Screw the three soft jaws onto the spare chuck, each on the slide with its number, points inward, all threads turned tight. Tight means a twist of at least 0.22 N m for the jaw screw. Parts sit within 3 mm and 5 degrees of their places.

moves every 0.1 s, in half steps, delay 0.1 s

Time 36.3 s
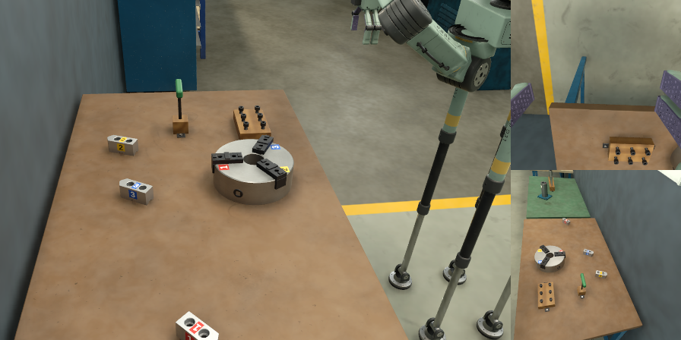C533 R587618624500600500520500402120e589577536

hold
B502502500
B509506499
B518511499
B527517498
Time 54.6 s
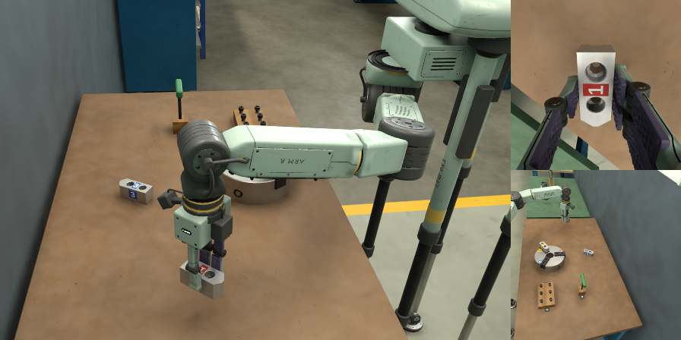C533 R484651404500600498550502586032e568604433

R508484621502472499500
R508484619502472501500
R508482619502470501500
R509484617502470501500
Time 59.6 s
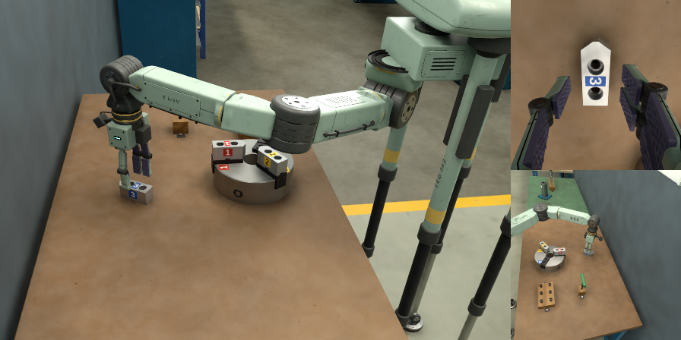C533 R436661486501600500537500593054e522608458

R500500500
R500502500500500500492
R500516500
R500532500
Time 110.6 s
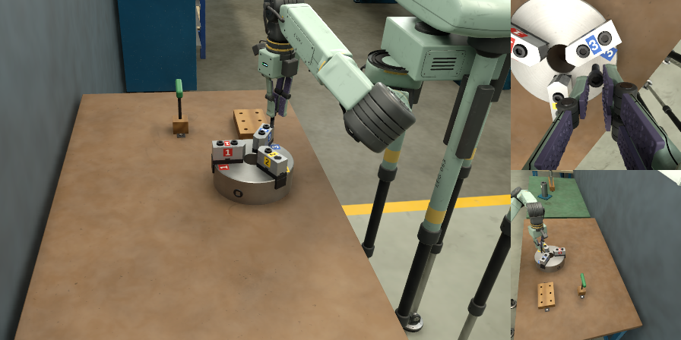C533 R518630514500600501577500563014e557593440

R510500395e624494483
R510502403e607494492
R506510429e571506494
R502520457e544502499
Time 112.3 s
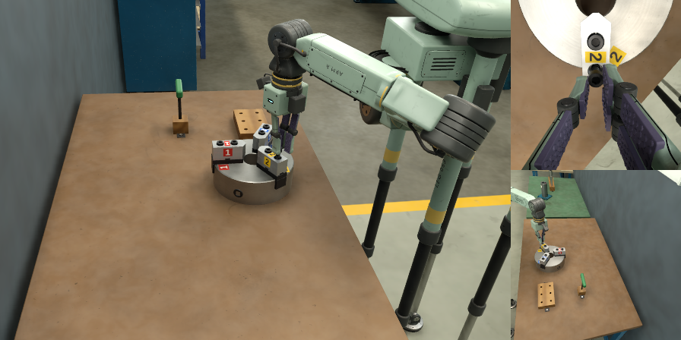C533 R520639490500600500577500563014e590594435

R500522500
R498516499
R500508500500500500512
hold
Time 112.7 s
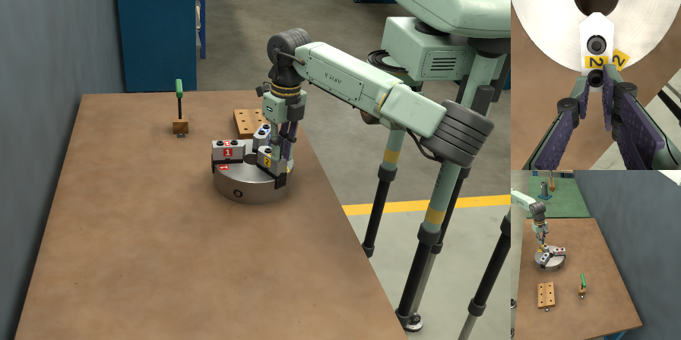C533 R520644490500600500577500564014e590597434

R500500500
hold
hold
hold
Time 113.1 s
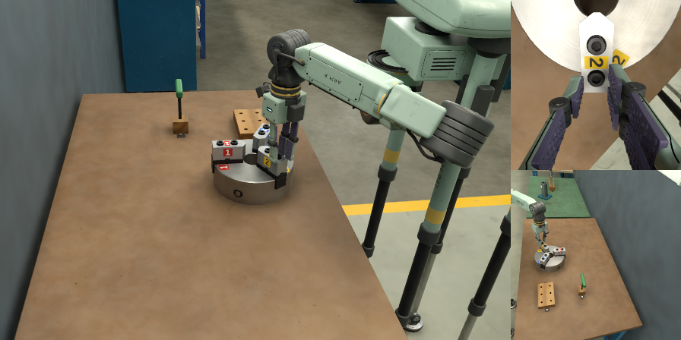C533 R520644490500600500577500563026e590597434

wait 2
R499474502500500500510
R493450508500502500500
R471446533500506500500
R449460560500512500500
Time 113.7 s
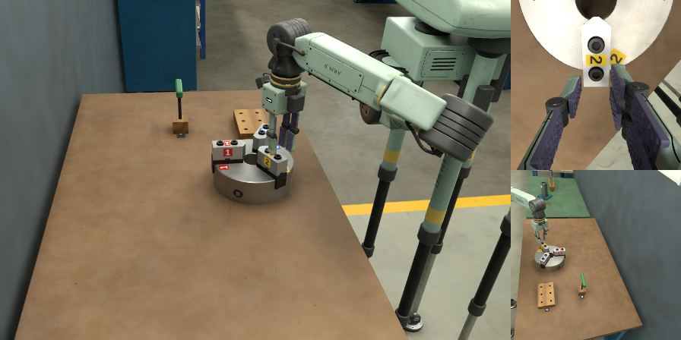C533 R519637491500600500578500563034e589594435

R433478578500516500500
R426492587500516500500
R423498590500516500500e364494535
R421502591499518502500e365506541
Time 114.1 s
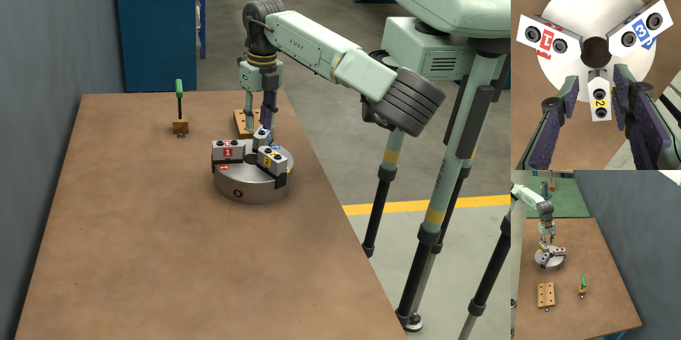C533 R505633507501600500584499554036e568586440

R423504592501518502500
R423502590501516502500
R423500590501516502500e391510566
R423502590499518502500e390526569
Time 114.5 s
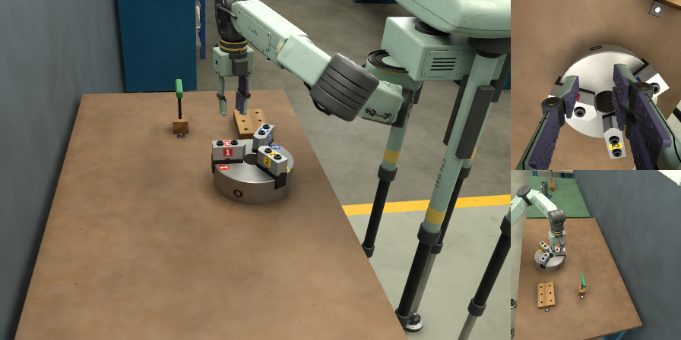C533 R489633526501600500590500544036e542585450

R423504592500518500500e400522577
R423502590501518502500e415510583
R423502592501518502500
R421502589501516502500
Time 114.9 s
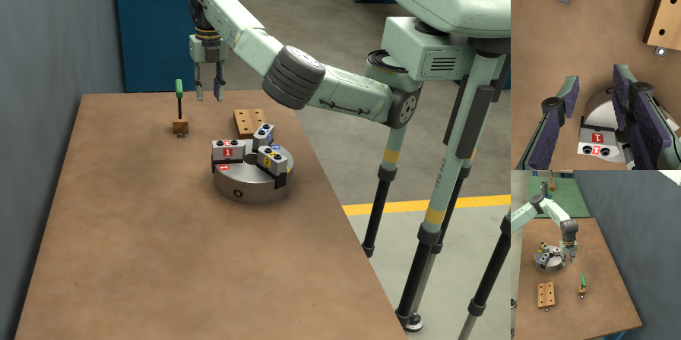C533 R473633545501600500595499531036e521588467

R424502586499516502500
R427502583499516502500
R440502570501514502500
R451502554501510502500
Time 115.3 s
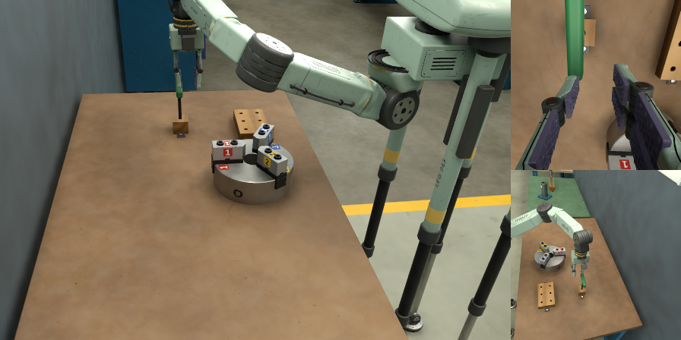C533 R458633563501600499598499520036e508589487

R470502531501506502500
R482502518501504502500
hold
hold
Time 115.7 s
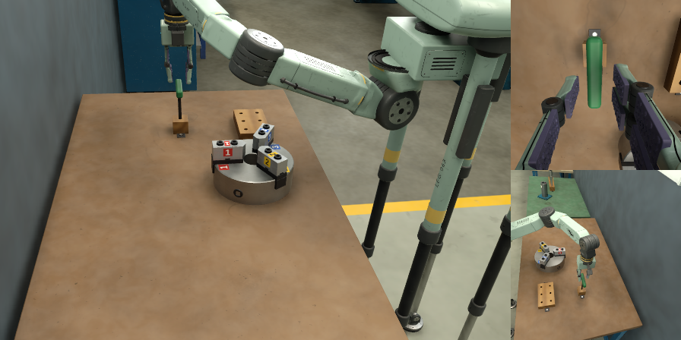C533 R453634569500600500599500516036e504591497

hold
hold
R500520500500500500494
R499540502
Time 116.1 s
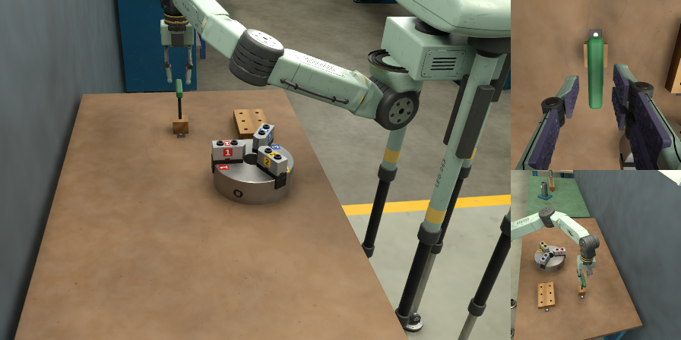C533 R452634569500600500599500516036e504591497

R498546501
R498536499500498500500
R500524500
R502514501
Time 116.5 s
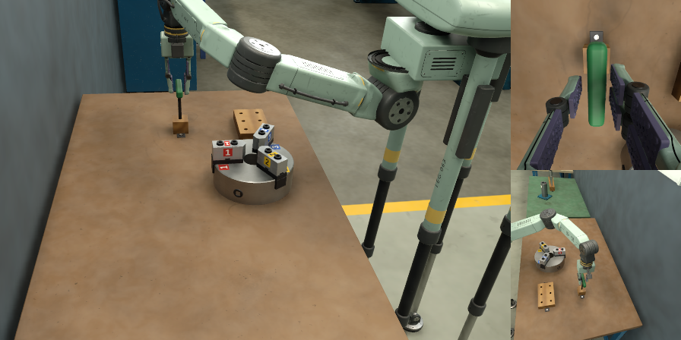C533 R452642569500600500599500517030e503594496

R500506500
hold
R500500500500500500470
hold
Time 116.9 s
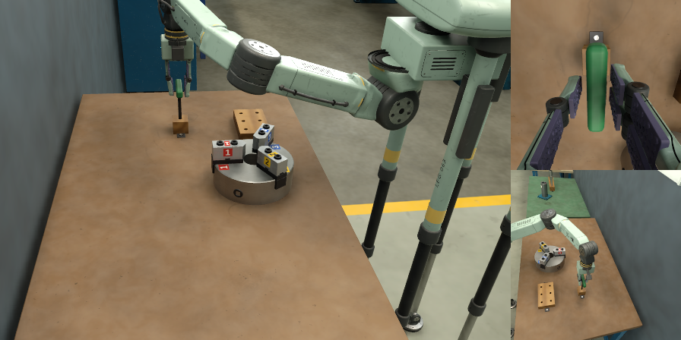C533 R452644569500600500599500517030e503595495

hold
hold
hold
hold
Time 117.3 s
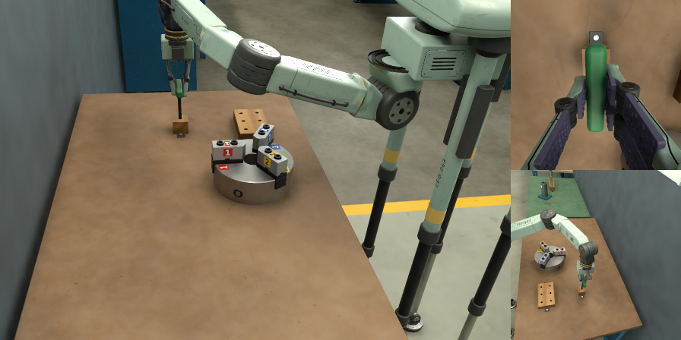C533 R452644569500600500599500517017e503595495

hold
hold
R500474500
R500444500
R500412500
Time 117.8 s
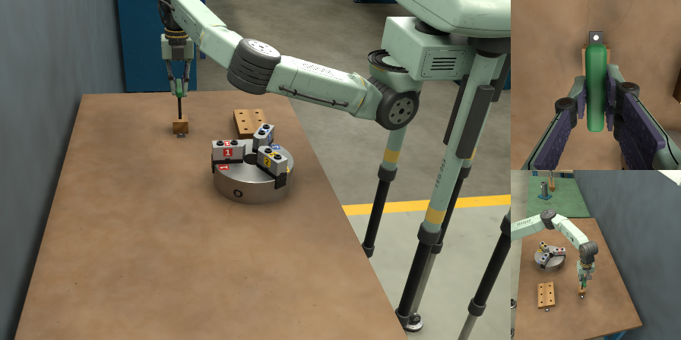C533 R452642569500600500599500517017e503595496

R502392499
R508386494500494500500
R520388487500482500500
R547418468500454500500
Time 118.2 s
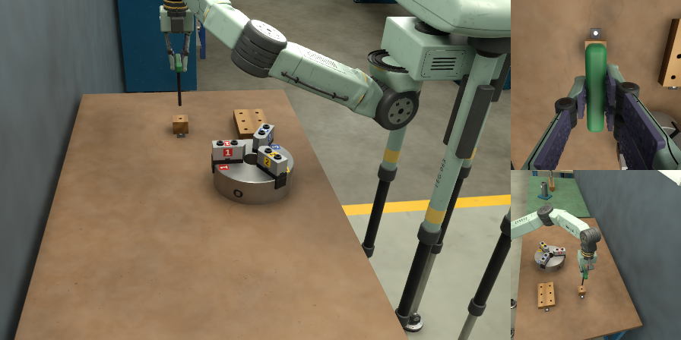C533 R453622569500600500598500518017e505585499

R574452449500426500500
R591482433500410500500e546482407
R596496430499406498500e549496406
R595502432501406496500e550504408
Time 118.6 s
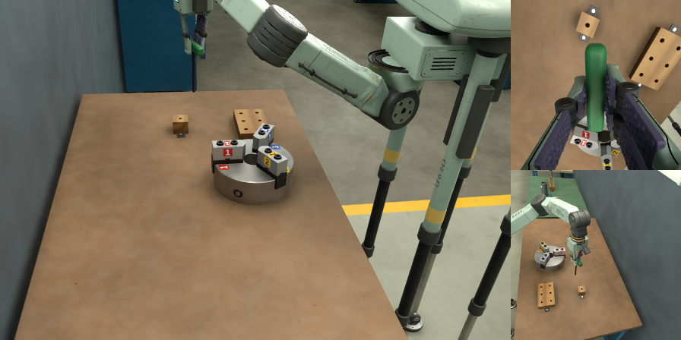C533 R466610560499600500580501560017e514577488

R598502431501404496500e559498413
R600500430501402498500e560504416
R600500432499404498500e575494422
R597502433499406496500e578498427
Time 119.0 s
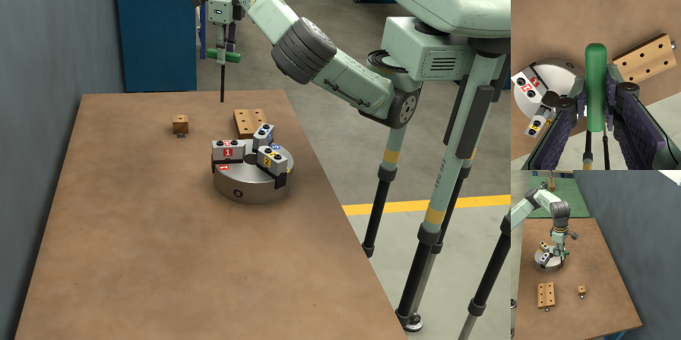C533 R487610545498600500523500597017e527577469

R595502432501406496500e588498430
R590502435501410498500e596492437
R577506446501424498500e581500451
R550520467499452498500e537522465
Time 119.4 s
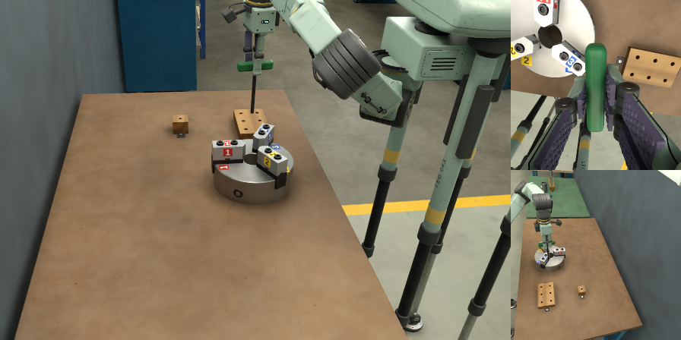C533 R506610532499600500459499591017e545576454

R522530483499476498500e509528478
R506524493
R502510499501498498500
hold
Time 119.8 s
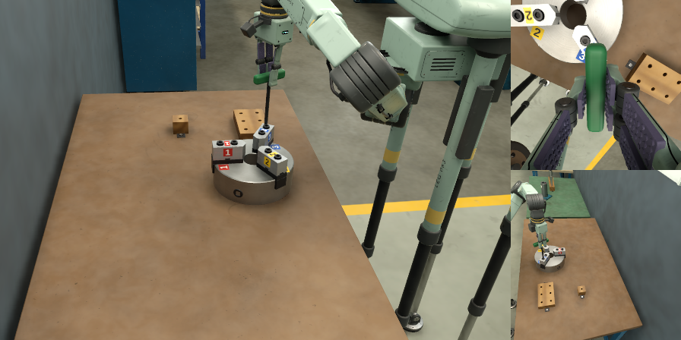C533 R513614527500600499439500579017e550579449

hold
R498506499
R498512499
R498512499
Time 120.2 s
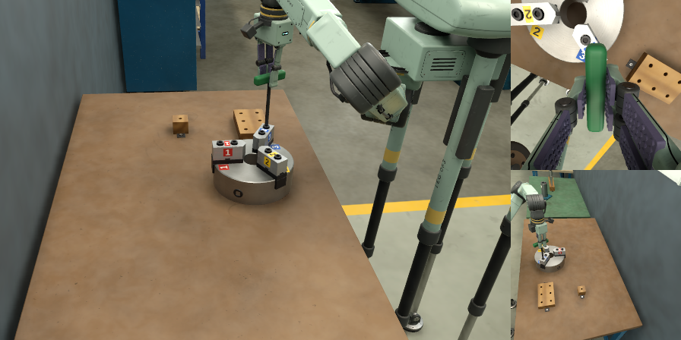C533 R513615527500600500439500579017e550580449

hold
hold
hold
R500500500499546502500
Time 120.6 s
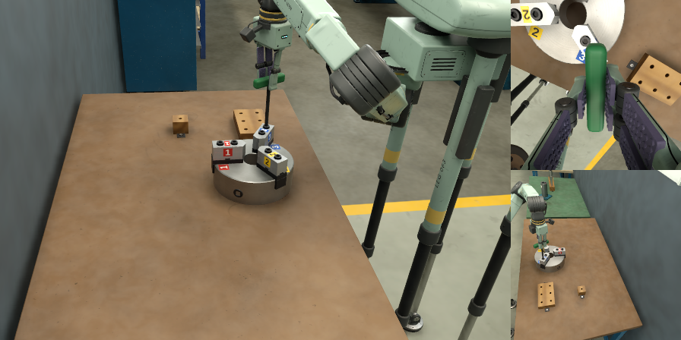C533 R513616527501600500439500579017e550580449

R502500501501594502500
R500500500500618500500e459544498
R500500500500620500500e481520501
R500500500500622500500e498502499
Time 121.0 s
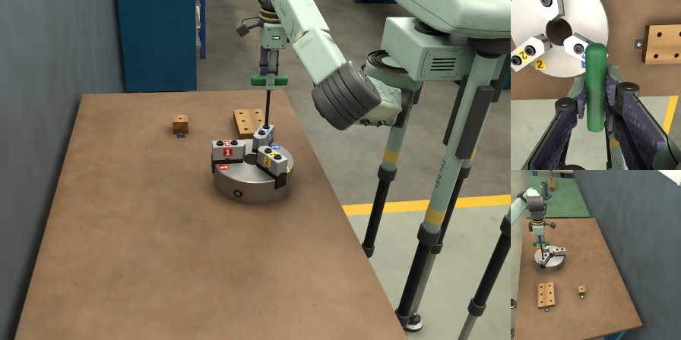C533 R513616527500600500498500600017e543588448

R500500500500620500500e502498501
R500500500500618500500e499498504
R500500500500620500500e499500502
R500500500500620500500e500498500
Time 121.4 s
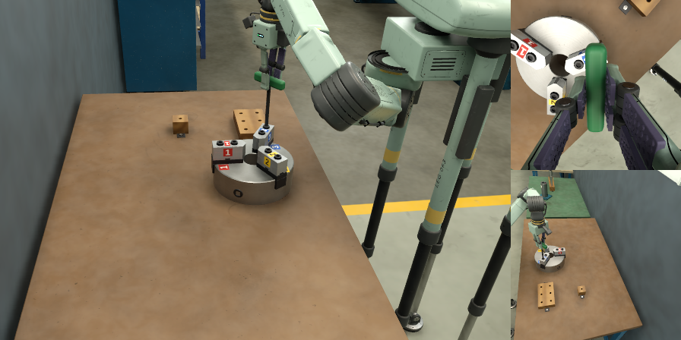C533 R513616527500600500575500567017e543588448

R500500500500620500500e502496501
R500500500499622502500e504496501
R500500500499622502500e502498501
R500500500499620502500e498502501
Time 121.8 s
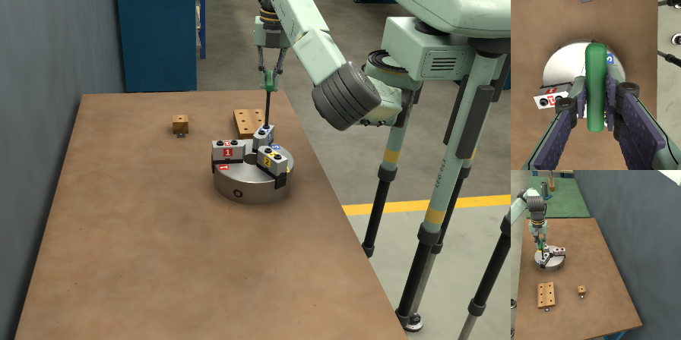C533 R513616527500600500599500487017e543588448

R500500500498620501500e500498500
R500500500499620502500e502498501
R498500499500620500500e500500500
R498500499500620500500e502498501
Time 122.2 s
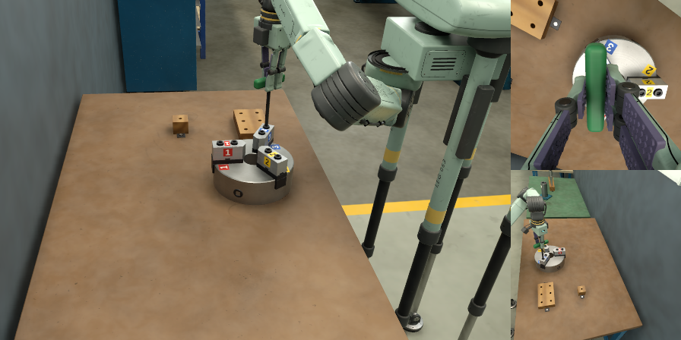C533 R513616527500600500555500416017e543588448

R500500500499622502500e502498501
R500500500499622502500e507494498
R500500500499620502500e502498499
R498500499499618502500e485516502
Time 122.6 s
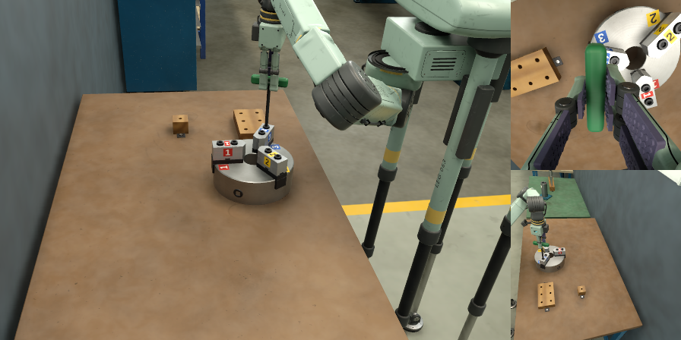C533 R513616527501600500471500404017e543588448

R498498499499610502500
R498492499500564500500
R500486500500506500500e501492502
R502486501501444502500e541454495
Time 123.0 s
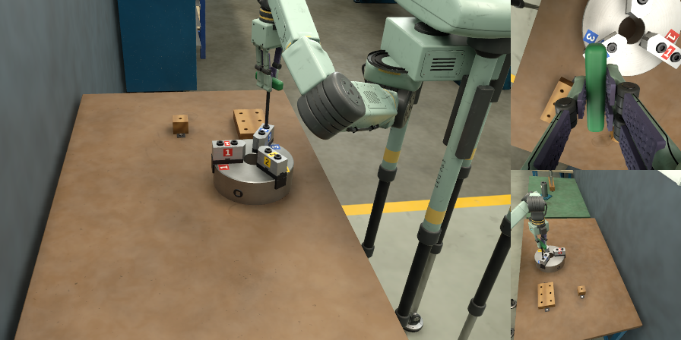C533 R513616527501600500423500437017e538593449

R502494501501404502500e560438495
R500500500502386501500e557444498
R500500500500382500500
R500500500500384500500e536462504
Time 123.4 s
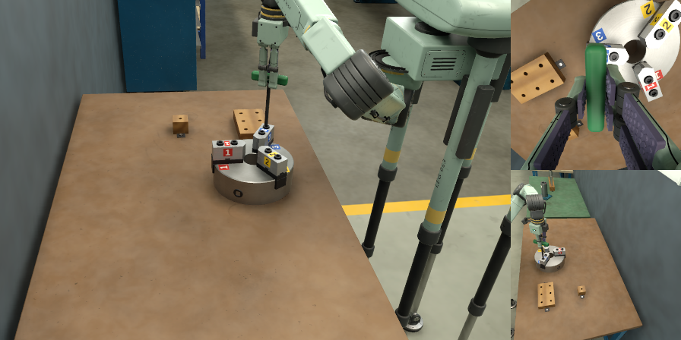C533 R513615527500600500479500402017e547583449

R500498500502384501500e516484503
R500500500502384501500e504498499
R500500500502384501500e502500501
R500498500500384500500e500500500
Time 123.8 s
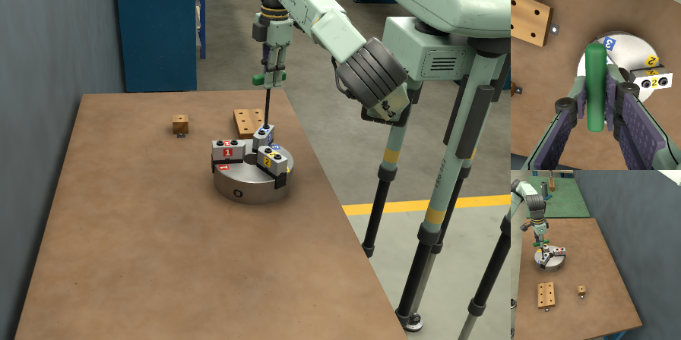C533 R513615527500600500558500419017e553577449

R500498500500382500500e498502499
R500500500500382500500e496502499
R500500500500382500500e498502499
R500500500502382501500e498504499
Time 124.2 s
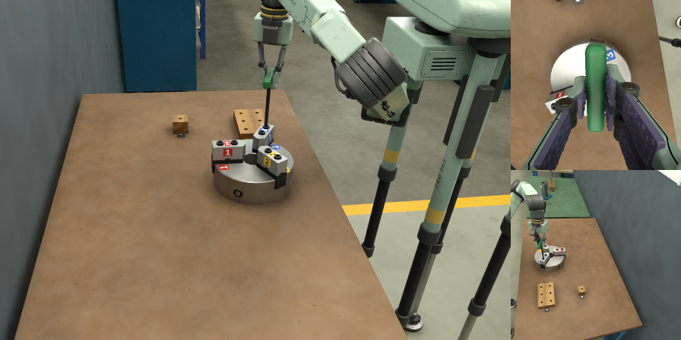C533 R513615527500600500600500490017e552578449

R500500500502382501500e500502500
R500498500500384500500e502496501
R500498500500384500500e499498502
R500500500500382500500e500500500
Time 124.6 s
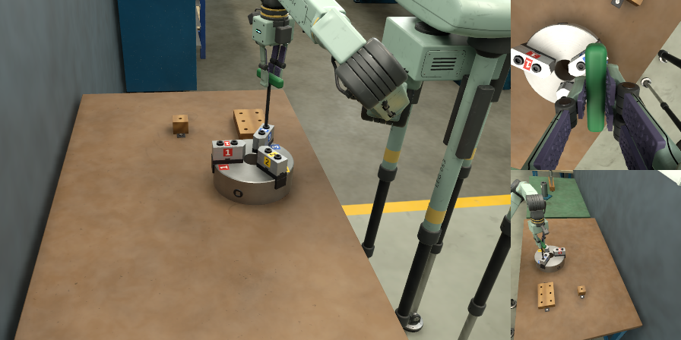C533 R513614527500600500574500567017e552578449

R500500500500382500500e498502499
R500500500500384500500e500500500
R500500500500384500500e502498501
R500500500500384500500e498502499
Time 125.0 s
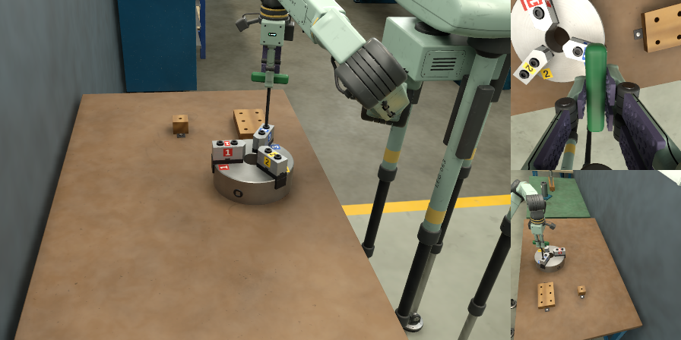C533 R513615527500600500498500600017e552578449

R500498500500384500500e498502499
R500498500500382500500e500500500
R500500500500386500500e504498499
R500500500500412500500e502498499
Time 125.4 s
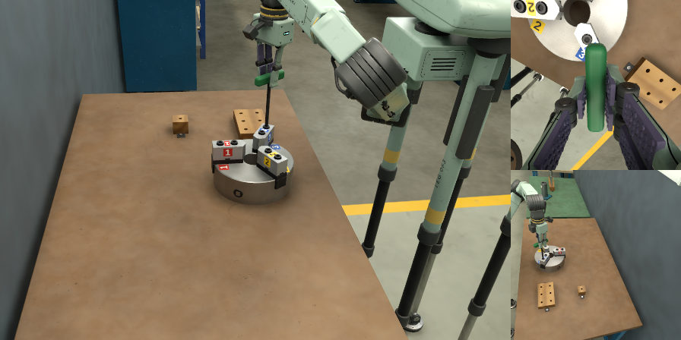C533 R513614527500600500424500565017e552578449

R500500500500444500500e492508498
R500506500500472500500
R500514500
hold
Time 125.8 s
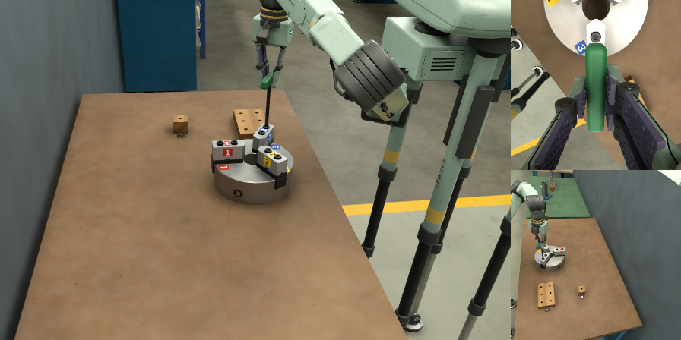C533 R513616527500600500406500534017e552578449

R500504500
hold
hold
R500500500500548500500e466536496
R500500500500598500500
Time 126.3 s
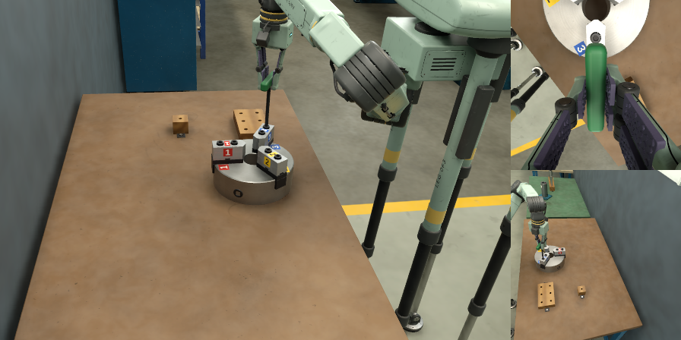C533 R513616527500600500407500536017e552579449

R500500500500622500500e446556499
R500500500501622498500e477524499
R500500500500622500500e498504499
R500500500500622500500e502498501
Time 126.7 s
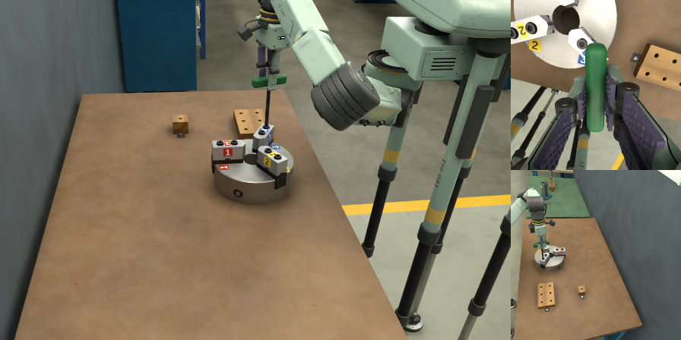C533 R513617527500600500466500594017e543588448

R500500500500624500500e502498501
R500500500500622500500e502498501
R500500500500622500500e502498501
R500500500500624500500e500500500
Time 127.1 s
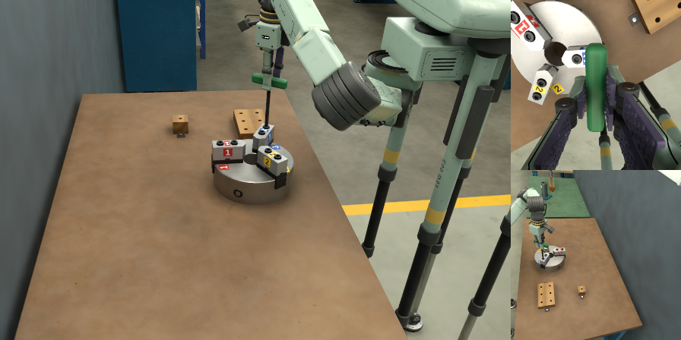C533 R513617527500600500551500586017e543588448

R500500500500622500500e496504499
R500500500499622502500e500500500
R500500500499624502500e500500500
R500500500499624502500e504496501
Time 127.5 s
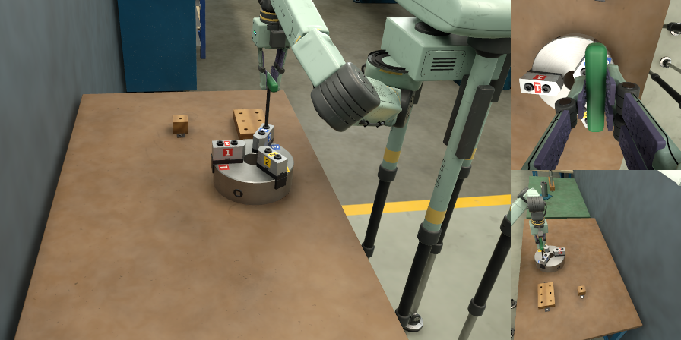C533 R513617527500600500599500515017e543589448

R500500500498622499500e500498500
R500500500498624499500e502496499
R500500500499624502500e502498499
R499500498499622502500e504498499
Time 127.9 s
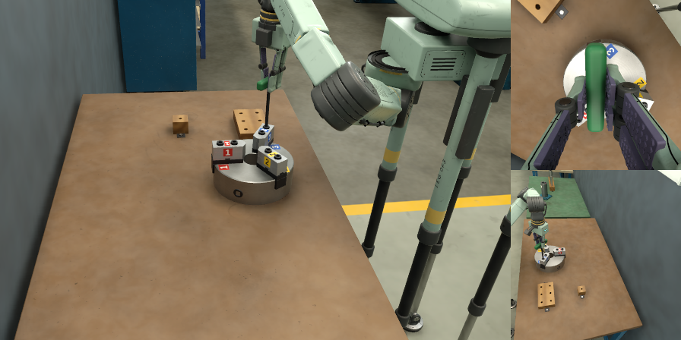C533 R513617527500600500575500434017e543588448

R498500499499624502500e500500500
R498500499498622499500e496502501
R500500500498624501500e500498500
R500500500499622502500e500500500
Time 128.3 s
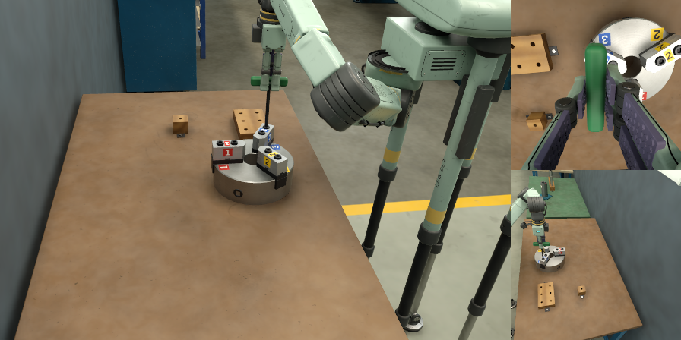C533 R513617527500600500497500400017e543588448

R500500500499624502500e483518501
R498498499500612500500e472530504
R498492499500564500500
R500486500500506500500e508486502
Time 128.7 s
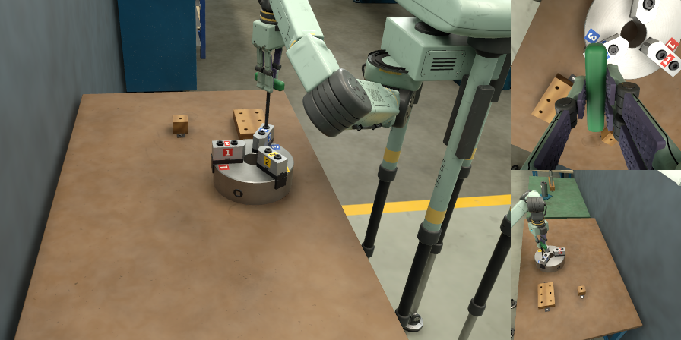C533 R513617527500600500425500434017e540592449

R502488501499446502500e540452497
R500494500499406502500e561434497
R500498500502388501500
R500500500502382501500e549452502
